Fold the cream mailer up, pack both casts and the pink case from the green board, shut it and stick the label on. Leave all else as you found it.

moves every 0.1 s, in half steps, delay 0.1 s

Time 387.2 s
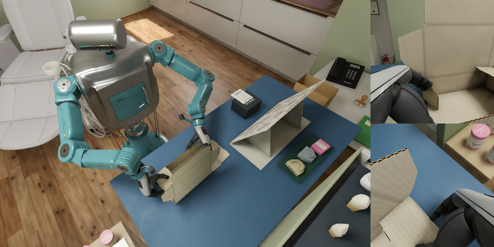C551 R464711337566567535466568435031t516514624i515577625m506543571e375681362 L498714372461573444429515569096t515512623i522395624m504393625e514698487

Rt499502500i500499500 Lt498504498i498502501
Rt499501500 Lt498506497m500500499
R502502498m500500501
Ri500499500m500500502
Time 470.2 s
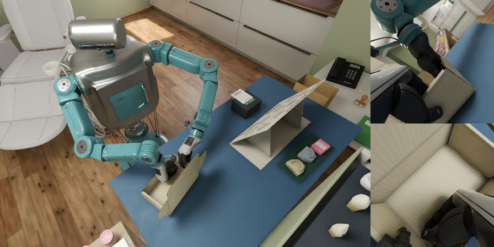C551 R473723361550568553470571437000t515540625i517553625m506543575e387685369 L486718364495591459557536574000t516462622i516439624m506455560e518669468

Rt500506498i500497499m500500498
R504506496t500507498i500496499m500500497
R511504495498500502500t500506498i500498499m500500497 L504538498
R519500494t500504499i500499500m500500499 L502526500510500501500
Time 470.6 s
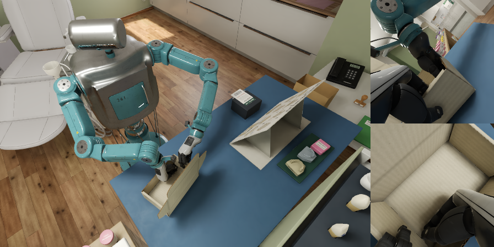C551 R473723361550568553470571437000t515540625i517551625m506543572e388685369 L486718364495591459557536574000t516462622i516438624m506455561e518669468

R524496495496500500500t500505499 L500516504
R522494499496500500500t500503499i500501500m500500501 L501506506508502501500
R514496502t501506498i501498499 L501504506
R509500507
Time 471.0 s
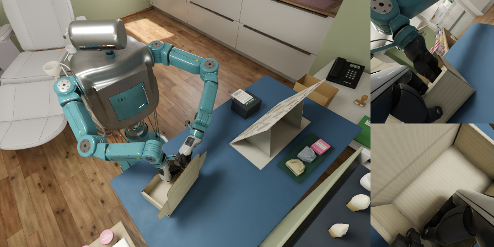C551 R478722360549570552469570435000t515540625i517551626m506543572e392683370 L486718365494593463557534575000t515462622i516439624m506455562e518668468

R507502507t500503499i500501500
R507502507t500502499m500500501
R507502509
R507502509m500500501
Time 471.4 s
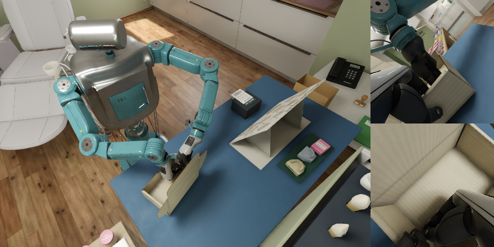C551 R479722361549570551469569435000t514540625i517551625m506543573e393683371 L487718365494593464557533575000t515462622i516440624m506455562e519667468

Lt503480491i504521491
R505502505 Lt503477490i504523490
hold
R502502502
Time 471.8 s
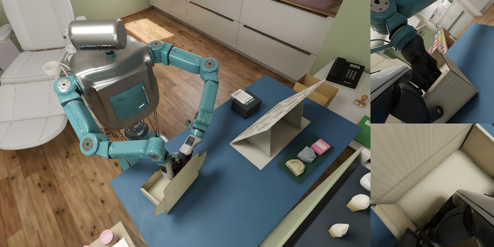C551 R480722362549570552469570435000t514539625i517551625m506543573e393683372 L487718365494593464557533575000t515462622i521443624m506455563e518667468

Ri500502500 Lt505476490
hold
hold
L500506498t507476489i503520491
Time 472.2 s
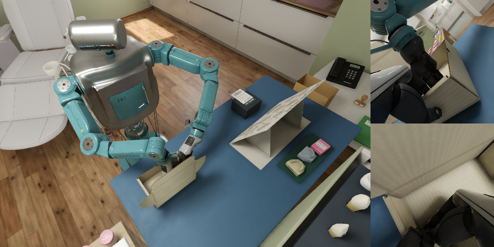C551 R480722363550570552469570435000t514539625i517551625m506543574e393683372 L486718365494593464557533575000t513462622i517443623m506455563e518667468

hold
R498502500 Lt508475488i504521491
hold
Rt500502499
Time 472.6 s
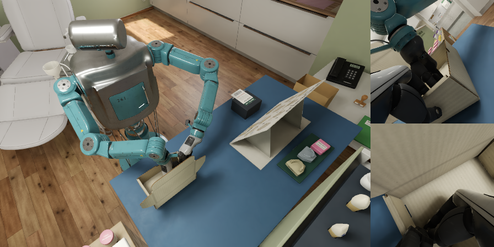C551 R479722363549570552469570435000t514539625i517551625m506543574e393683371 L486718365494593464557533575000t513461622i516443624m506455563e518667468

hold
Rt500503499
Ri500501500
Rt500504499
L500508500
Ri500502500 L500512500
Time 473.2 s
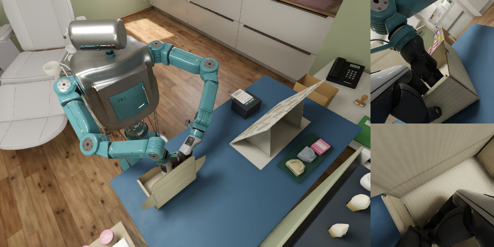C551 R479722363549570552469570435000t514539625i517550625m506543574e393683371 L486718365494593464557533575000t513461622i516443624m506455563e518667468

L500518500
L500524500
L500530500
R502502498 L500534500t509476489
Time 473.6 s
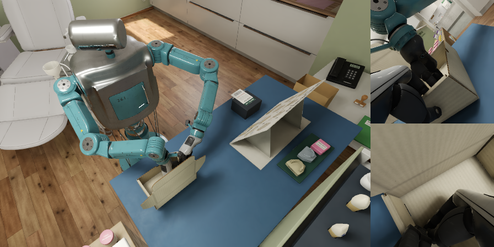C551 R479722363550570551469570435000t514539625i518550625m506543574e393683371 L486718365494593463557534575000t513461622i516443624m506454563e518668468

L500538500t505477490i505524488
Rt501503499 L500540500
hold
Rt500503499 L500542500
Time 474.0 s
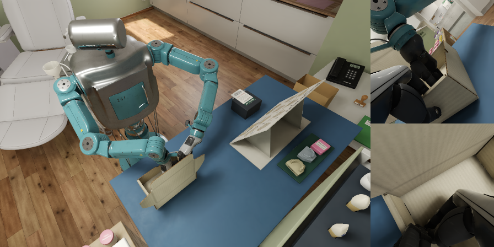C551 R479722363550570551470569435000t514539625i518550625m506543574e393683372 L486718365494592462557534575000t512461622i516443624m506454563e518669468

hold
hold
R502502496500500500500
hold
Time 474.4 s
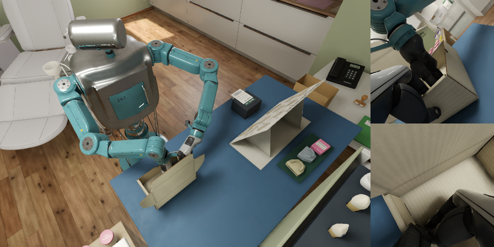C551 R479722363550570551470569435000t514539625i518550625m506543574e393683371 L486718365494592462557535575000t512461622i516443624m506454563e518669468

hold
R504504496
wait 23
Ri500503500
hold
hold
hold
hold
hold
Rm500500499
Ri500502500
hold
hold
hold
hold
hold
hold
hold
hold
hold
R488498481 L500540502t503488496i502512495
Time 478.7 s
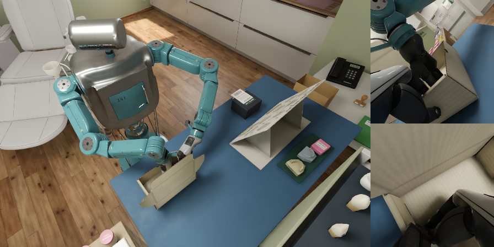C551 R479722363550570551470569435000t514539625i518550625m506543573e393683371 L486718365494592462557535575000t512461622i516443624m506454563e518669468

R472490465496500500500 L500538502t500501500i500501500m500500501
R465480460486498504500e469484475 L500534504i500499500m500500501
R468474466475496509500 L501532506t500502500i500499500m500500501
R470466471463496512500 L501530506t500502500i500499500m500501500
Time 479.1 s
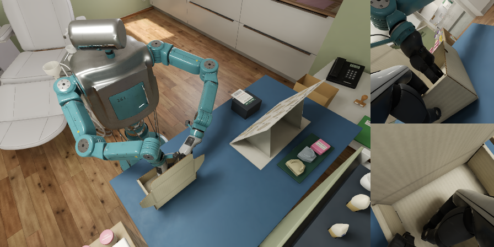C551 R473719357548574547469564430000t514539625i518550625m506543573e388681367 L486718365494592462557534575000t512462622i516441625m506453563e519669469

R473464473455494513500 L501526506t501503500i500498500m500501500
R473462477451492514500 L501516506t502511501i500490500m500502504
R474464481451488514500 L501502506t502516502i499483500m500505507
R477466489451482512500 L501474510t502514502m500503507
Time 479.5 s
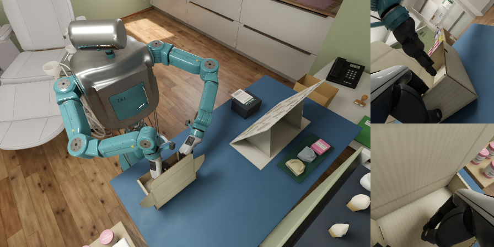C551 R467711351539590522468535412000t514539625i518550625m506543573e385675364 L487718366494593463557534575009t513469622i516435625m507454565e519668469

R477468493451478512500 L501444512i499493500m500503509
R480470498453474512500 L506426513502496502500t501504501i500500501m500500506e510450517
R480472500455472511500 L508430517503490506500m500500503e511446521
R480472500455470511500 L513436525505482511500t501501500
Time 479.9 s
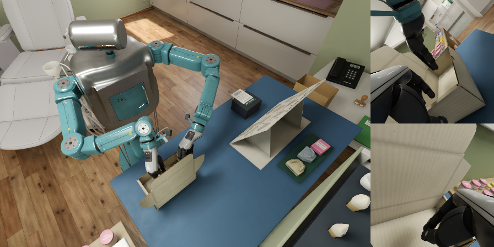C551 R462704349530595494483499401000t514539625i518550625m506543573e380671362 L487707368494593465555533577024t514480624i515424625m507457575e521659472

R478474501453470512500e472474485 L518444530508472517500
R478474499453470512500 L522446536509464523500
R476474499455472511500 L525452541511458525500
R469476494463472508500 L527454543511454527500
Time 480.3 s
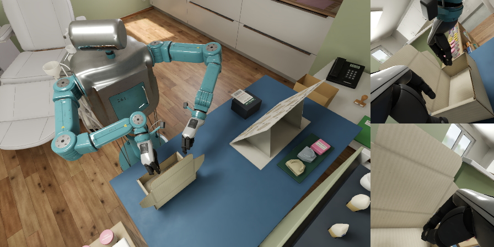C551 R457698347527591468506465406000t514539625i518550625m506543573e374666359 L491695375489594467533534588025t515481624i515425626m507457574e523648482

R458480485471472508500 L527454541511454529500e502448550
R440486473483474506500 L527454541513454529500
R427490462495476507500 L527454543513454529500
R414496454507478505500e363484498 L527456543513454529500
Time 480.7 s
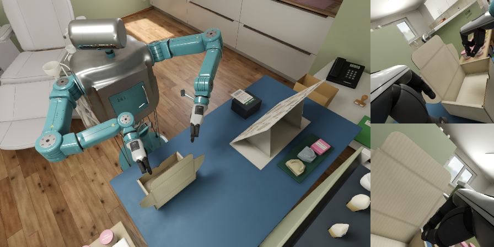C551 R447694343529585457525450417000t514539625i518550625m506543573e355662356 L497685384480593470495529595025t515481624i515425626m507457574e524639493

R405494449513478505500e351480514 L527454543511454527500
R399496446517478504500e353484532 L527454543513454527500
R399494446517478504500e360486545 L527452543513454527500
R399496446517478504500e377488553 L525454543513454527500
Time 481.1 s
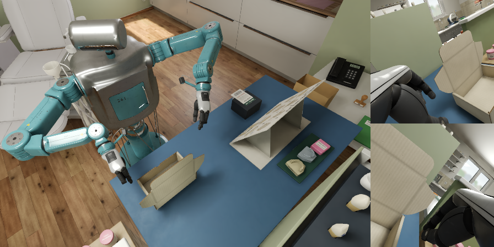C551 R427693333532590470540458419000t514539625i518550625m506543573e325659361 L502675394472591470459517590025t515481624i515425626m507457574e523635502

R407496449516480502500 L527456543511454527500
R442496467510488501500 L527454543511454527500
R478498486 L527454543513456527500
L529454543513456527500e489478523
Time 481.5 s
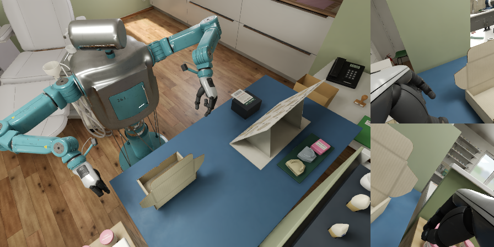C551 R411692325533592482550466421000t514539625i518550625m506543573e311658369 L507665403465587466430499571025t515481624i515425626m507457574e522632509

L527456543513454529500e489478523
L526454545511454527500e488478518
L526454545513454527500
L528454545513454527500
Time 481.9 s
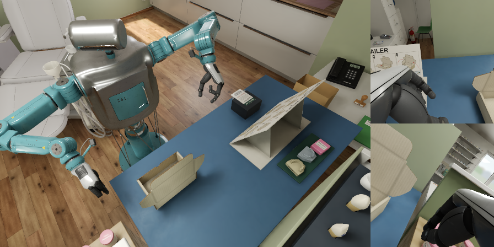C551 R411692324533592481550466421000t514539625i518550625m506543573e311658369 L513655412460583461413478544025t515481624i515425626m507457574e519628513

L525458539511458525500
L515474524508474515500
hold
L500500500
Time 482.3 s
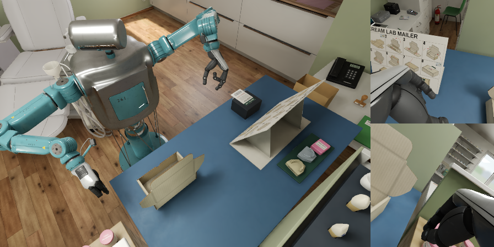C551 R412692325533593481550466420000t514539625i518550625m506543573e311658369 L517648419458579456409463519025t515481624i515425626m507457574e518626514

hold
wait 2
L498500500
R500498502 L498498500
hold
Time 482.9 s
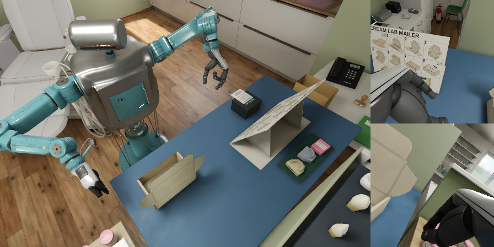C551 R412692325533593481550466420000t514539625i518550625m506543573e311658369 L517648419458579456409463520025t515481624i515425626m507457574e518626514

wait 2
Rt501504499
hold
B500502499
B501508495
Rt500503499 B502517489
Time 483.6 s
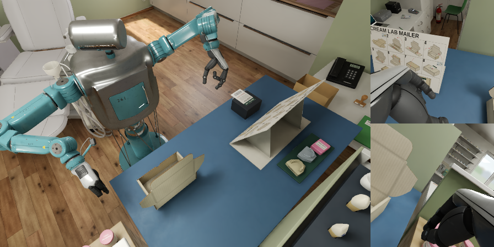C551 R412692325533593481550466420000t515539625i518550625m506543573e312658370 L517647419458580456409463520025t515481624i515425626m507457574e519625514

B502526484
B503534479
B504541474
Rt500504499 B505547470
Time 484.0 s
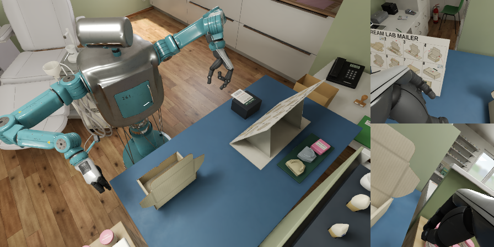C551 R414692330532592480546466418000t515539625i518550625m506543573e317658382 L524647418456580459410463525025t515481624i515425626m507457574e533625513

B505553466
B506559463
Rt500503499 B507563460
B508566458
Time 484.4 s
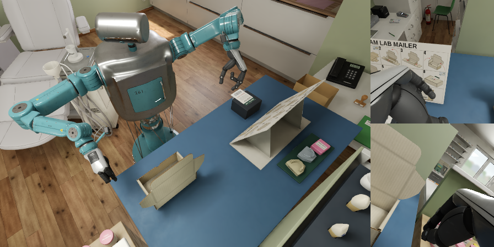C551 R418692340530592476537466413000t514539625i518550625m506543573e329658403 L537647416452580464414463534025t515481624i515425626m507457574e558625509

B508568457
B508569456
B508570456
B508569456
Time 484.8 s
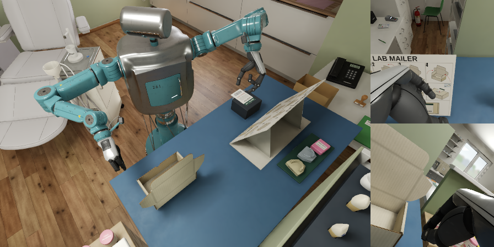C551 R426692352526592472525466409000t514539625i518550625m506543573e345658426 L554647411447580470419463545025t515481624i515425626m507457574e587625501

B508567457
B507564459
B507560462
B506556465
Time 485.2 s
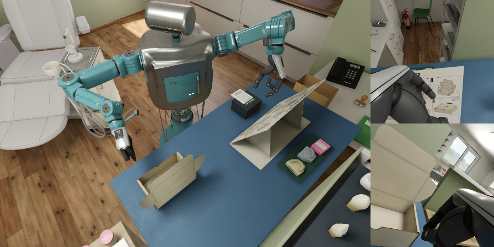C551 R435692362523592469513466407000t514539625i518550625m506543573e364658445 L570647404444579477425463555025t515481624i515425626m507457574e612625489

B505550468
B504544472
B504537476
B503529481
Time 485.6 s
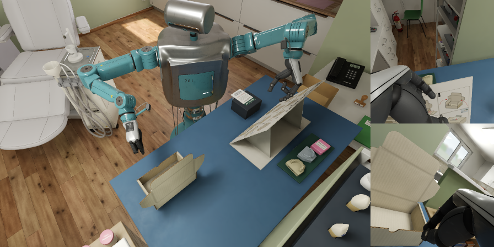C551 R442692369520593467504466406000t514539625i518550625m506543573e378658457 L580647398442579483431463562025t515481624i515425626m507457574e630625479

B502521487
B501512492
hold
hold
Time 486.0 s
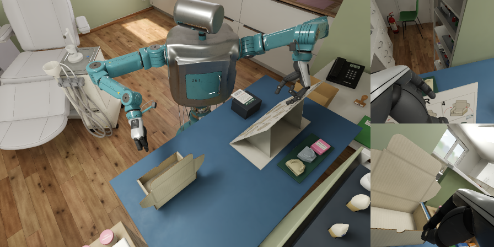C551 R445692371518593467501466406000t514539625i518550625m506543573e382658461 L584648396441579485433463564025t515481624i515425626m507457574e635625476

hold
hold
hold
hold
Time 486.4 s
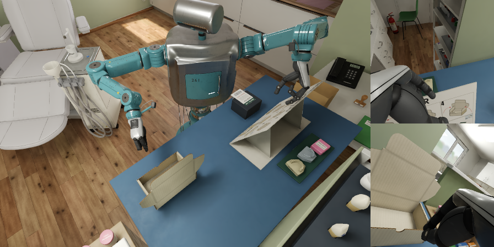C551 R445692371518593467501466406000t514539625i518550625m506543573e382658461 L583647396441579485433463564025t515481624i515425626m507457574e634625476

hold
Li500499500
Lt500504501i500494501m499500505
Lt500514502i502484501m499495523
Lt500522501i504477500m498472544
Lt501524499i505479499m498448545
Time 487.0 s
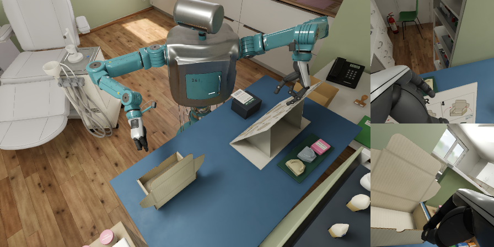C551 R445692371518593467501466406000t514539625i518550625m506543573e382658461 L583647396441579485433463564039t515489626i516415627m507456589e634625476

Lt500519497i504485498m498444527
Li502492497m501462507
Li501496498m501482499
Li501497499
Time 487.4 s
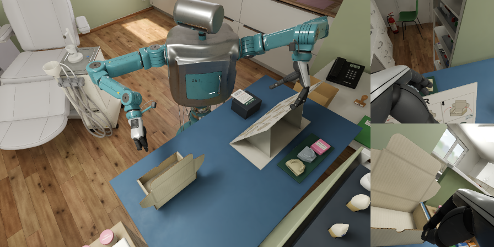C551 R445692371518593467501466406000t514539625i518550625m506543573e382658461 L583647396441579485433463564096t515511623i521396624m504398626e634625476

Lm500497500
hold
hold
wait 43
L527506509t500499501i500505502m500502500
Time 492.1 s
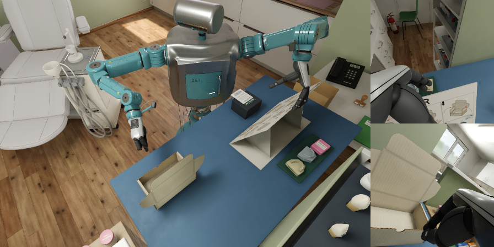C551 R445692371518593467501466406000t514539625i518550625m506543573e382658461 L583647396441579485433463564096t515512623i521394624m504394625e634625476

L557512519t500496501i500510501m500505500
L571514524498500502500t500495501e534552534
L569514524t500494501i500505500m500505500
L569514522498500500500t500494501i500505500m500505500
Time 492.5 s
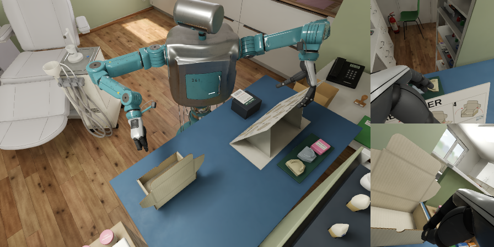C551 R445692371518593467501466406000t514539625i518550625m506543573e382658461 L595650399440579484434463565093t515509624i521404625m504398625e640634482

L567514522i500506500m500505500
L561516521m500505500
L548518516500500500500i500505500m500505500
L523524507t500500499i500506500m500505500
